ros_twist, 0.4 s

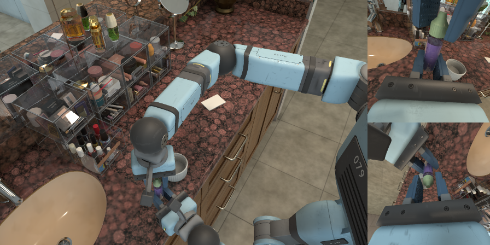R 600 -41 213, 0 0 -100, 97 23 0, 30. L 602 -42 140, 74 -68 0, -68 -74 0, 22. Camera 487 326 842, 7 -66 -74, -100 -9 -2

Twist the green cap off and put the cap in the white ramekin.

right_twist: {linear: {x: -0.001, y: 0.000, z: -0.002}, angular: {x: -0.01, y: 0.01, z: -0.75}}
right_gripper: {position: 0.030}
left_twist: {linear: {x: 0.000, y: -0.001, z: 0.000}, angular: {x: 0.00, y: 0.00, z: 0.00}}
left_gripper: {position: 0.000}
